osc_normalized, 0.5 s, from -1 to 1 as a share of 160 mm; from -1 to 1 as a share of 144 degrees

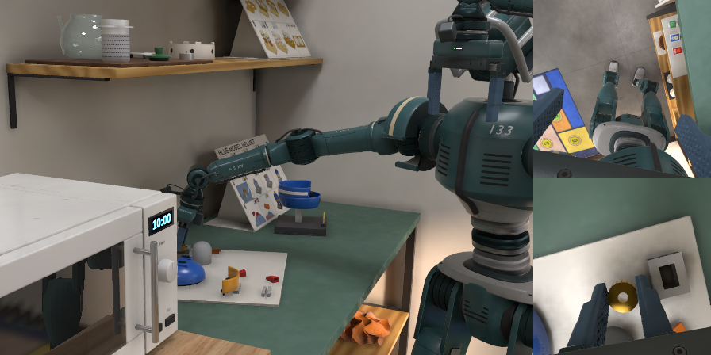R 424 -727 47, 19 -19 -96, -69 -72 0, 27. L 333 118 508, 0 0 -100, 0 -100 0, 110. Base. Camera 1262 796 619, -59 -78 -21, -80 60 2

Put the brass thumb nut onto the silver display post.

[-0.638, -0.057, 0.381, 0.002, 0.001, -0.057, 0.99, 0.000, 0.000, 0.000, 0.000, 0.000, 0.000, -1.00, 0.000, 0.000, 0.000]
